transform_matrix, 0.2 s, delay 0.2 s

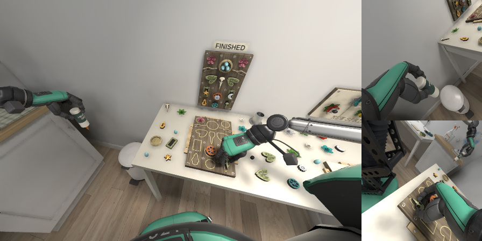R 285 -250 41, -2 1 -100, 13 99 1, 19, tips 15 29 124, 24 64 126, 6 63 126, -10 41 61, -22 40 56. L 570 333 145, 14 -11 -98, -75 64 -18, 28, tips 15 -25 124, 25 -68 126, 6 -69 125, -10 -43 56, -22 -42 51. Base. Head -12 42. Camera 112 -17 497, 68 -15 -72, -21 -98 1
right matrix: -0.991 0.131 -0.016 0.285 0.131 0.991 0.010 -0.250 0.018 0.008 -1.000 0.041; gripper: 0.019; thumb: 0.015 0.029 0.124; index: 0.024 0.064 0.126; middle: 0.006 0.063 0.126; ring: -0.010 0.041 0.061; little: -0.022 0.040 0.056
left matrix: -0.646 -0.750 0.142 0.570 -0.763 0.636 -0.114 0.333 -0.005 -0.182 -0.983 0.145; gripper: 0.028; thumb: 0.015 -0.025 0.124; index: 0.025 -0.068 0.126; middle: 0.006 -0.069 0.125; ring: -0.010 -0.043 0.056; little: -0.022 -0.042 0.051
base: 0.000 0.000 0.000
head: -0.210 0.736

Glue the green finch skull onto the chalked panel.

right matrix: -0.991 0.133 -0.017 0.285 0.133 0.991 0.010 -0.250 0.018 0.008 -1.000 0.034; gripper: 0.016; thumb: 0.015 0.031 0.124; index: 0.024 0.063 0.125; middle: 0.006 0.062 0.125; ring: -0.010 0.041 0.063; little: -0.021 0.039 0.057
left matrix: -0.646 -0.750 0.142 0.570 -0.763 0.636 -0.114 0.333 -0.005 -0.182 -0.983 0.146; gripper: 0.014; thumb: 0.016 -0.034 0.122; index: 0.024 -0.064 0.125; middle: 0.006 -0.065 0.124; ring: -0.010 -0.043 0.055; little: -0.021 -0.041 0.052
head: -0.210 0.734
